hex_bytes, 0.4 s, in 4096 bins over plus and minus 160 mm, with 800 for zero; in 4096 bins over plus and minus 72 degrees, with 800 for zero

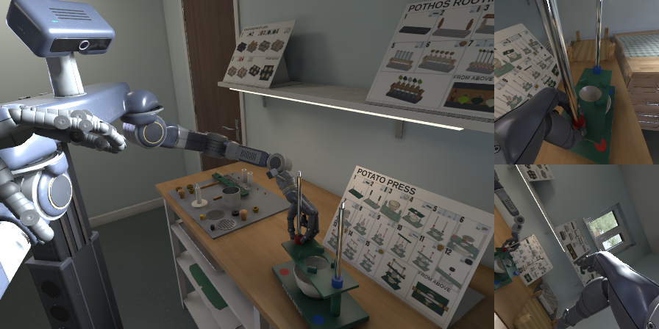R -195 136 310, 70 71 10, 49 -58 66, 96, tips 15 -12 123, 21 106 124, 4 106 125, -13 107 122, -28 104 102. L 123 543 774, -25 88 -40, -85 0 53, 19, tips 15 -30 124, 24 -63 125, 6 -65 125, -10 -40 65, -21 -40 58. Base. Camera 675, -2 37 93, 100 6 0

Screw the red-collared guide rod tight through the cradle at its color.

8008008008008008000008008008008008008008008008008008008008008008007FC7F78007AA7FF8A1F788017D07ED7F88247FA7F88257FA8018017DE8078007DF800800800
